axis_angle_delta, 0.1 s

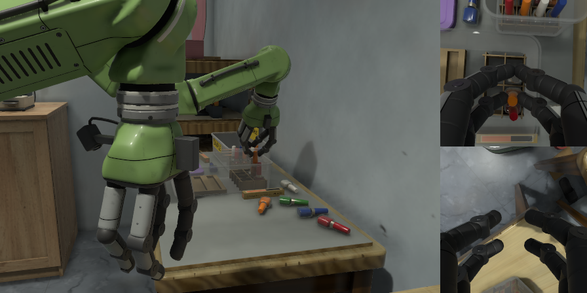R 389 -58 134, -1 0 -100, 17 99 0, 24, tips 18 -20 147, 18 20 147, -18 20 146, -18 -20 146. L 422 546 114, -20 41 -89, 88 47 2, 0, tips 18 7 146, 18 -6 145, -18 -13 147, -18 11 147. Base. Camera 533 -370 337, -21 95 -23, 97 22 1

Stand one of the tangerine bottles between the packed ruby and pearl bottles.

right position: 0.0 0.0 0.0; gripper: 2.4; thumb: 0.0 0.0 0.0; index: 0.0 0.0 0.0; middle: 0.0 0.0 0.0; ring: 0.0 0.0 0.0
left position: -0.3 -0.2 -1.1; rotation: 0.54 -0.84 0.00 2.6; thumb: 0.0 -0.2 -0.1; index: 0.0 0.3 -0.1; middle: 0.0 0.7 -0.3; ring: 0.0 -0.7 -0.2
base: 0.0 0.0 0.0
